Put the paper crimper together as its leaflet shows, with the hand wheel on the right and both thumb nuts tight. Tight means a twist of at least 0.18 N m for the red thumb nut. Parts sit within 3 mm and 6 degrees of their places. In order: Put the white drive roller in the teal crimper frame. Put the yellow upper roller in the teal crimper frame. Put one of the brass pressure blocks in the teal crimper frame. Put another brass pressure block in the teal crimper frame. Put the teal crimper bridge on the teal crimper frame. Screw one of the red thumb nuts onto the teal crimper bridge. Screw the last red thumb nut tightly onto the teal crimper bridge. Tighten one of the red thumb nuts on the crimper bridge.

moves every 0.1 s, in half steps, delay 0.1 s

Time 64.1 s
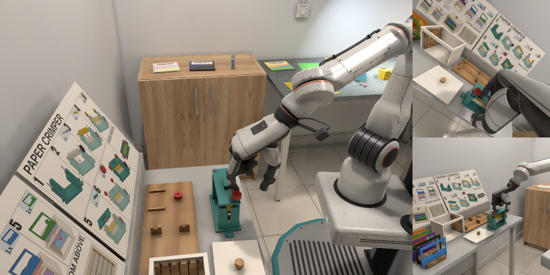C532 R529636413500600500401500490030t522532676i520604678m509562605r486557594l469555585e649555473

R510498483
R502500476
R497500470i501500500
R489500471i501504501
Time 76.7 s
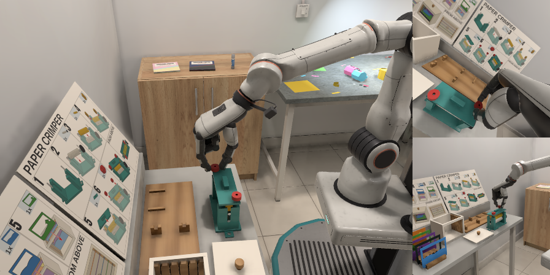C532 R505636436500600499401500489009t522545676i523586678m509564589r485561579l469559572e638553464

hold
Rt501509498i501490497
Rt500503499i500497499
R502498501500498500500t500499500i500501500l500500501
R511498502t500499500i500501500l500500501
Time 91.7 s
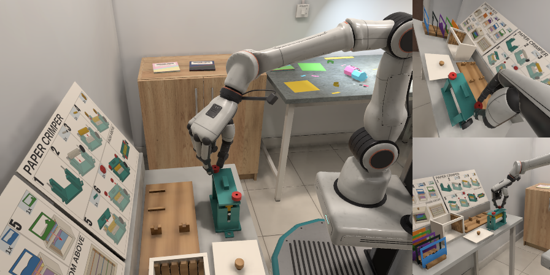C532 R505637436501600499421500438007t519546676i522585679m510564589r486561580l469559573e628553463

R503498502502552501500
R502498504502548501500
R502498504502538501500
R502498504502520501500t510534487r500501499
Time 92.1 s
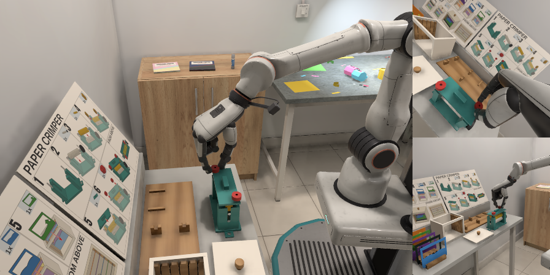C532 R505637435501600499405500470007t518546676i522585679m510564589r485561580l469559573e636553463

hold
hold
R503498502502518501500
R503498502500534500500
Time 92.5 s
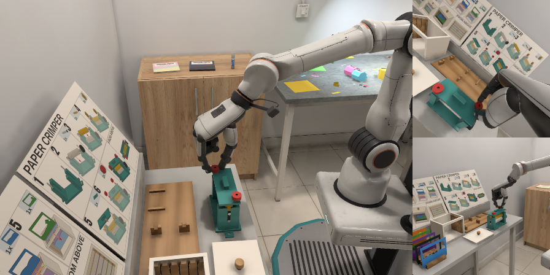C532 R505637436500600500403500477008t519546676i522585679m510564589r486561579l469559573e637553464

R503498502500526500500
hold
hold
hold
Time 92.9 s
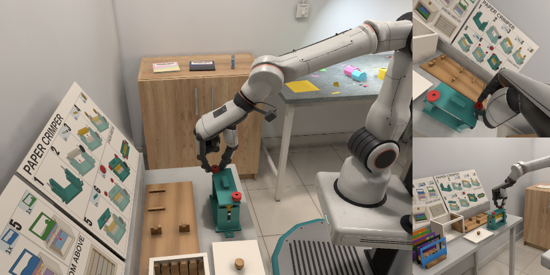C532 R505637436499600500400499491007t519546676i522585679m510564589r486561579l469559573e638553464

R502498504501518498500t511535487
R502498504501534498500
R503498502501526498500
hold
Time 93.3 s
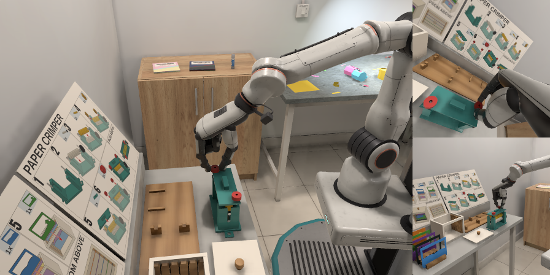C532 R505637436500600500400500502007t519546676i522585679m510564589r486561579l469559573e638553464

hold
R503498502500520500500
R503498502500534500500
R503496502502526501500
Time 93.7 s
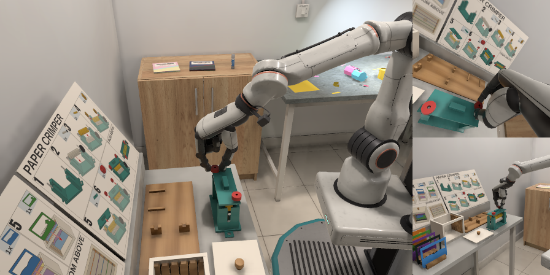C532 R505637436500600500401500514007t519546676i522585679m510564589r486561579l469559573e637553464

hold
R502498504501504498500
Rt513535486i507466485
Rt510527491i505474490
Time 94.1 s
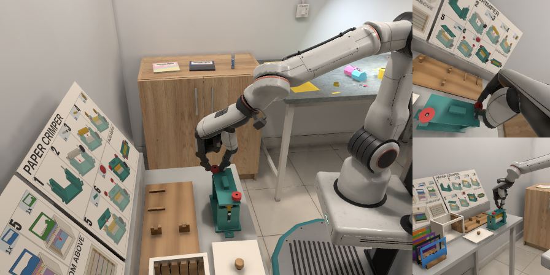C532 R505637436500600500402500521008t519545676i522585679m510564589r486561579l469559573e636553464

Rt503509498i501491498
R503498502t499500500i500501500
Rt500499500i499501500
Rt500498500i499501500
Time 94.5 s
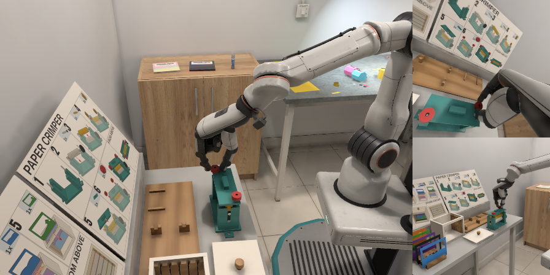C532 R505637436500600501402500522010t518544677i522587679m510564589r486561579l469559573e636553464

Rt501498500i500501500
R502494501500500500500t501495500i499505499m500499502r500499502l500499502
R502474501500498500500t502492500i499510498m500500503r500500505l500500504
R501452498499496502500t502495500m499498509r500497508l501497507
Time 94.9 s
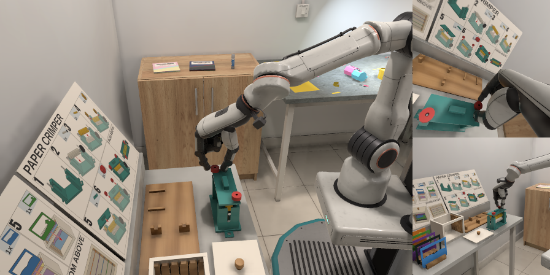C532 R506636436500600501402500522016t519540677i522591679m510563590r486561581l468559574e636553464

R505444491499482502500t502498500i500504500m499499506r500499504l501499504
R508450482500466500500i500499501m500497507r500496506l502497505
R511470477500454500500m500498506r500497505l501498504
R514488471500444500500i500498500l501498504
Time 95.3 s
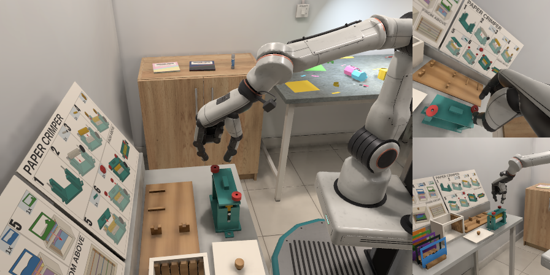C532 R507625433499600501400499504021t521537677i521598678m509560599r486557589l470556581e639553465

R515498470498442499500m500500503r500500503l500500502
R514498469498442499500m500501502r500501502l500501502
R514500469497442501500r500501502
R515500470496442500500m500501502
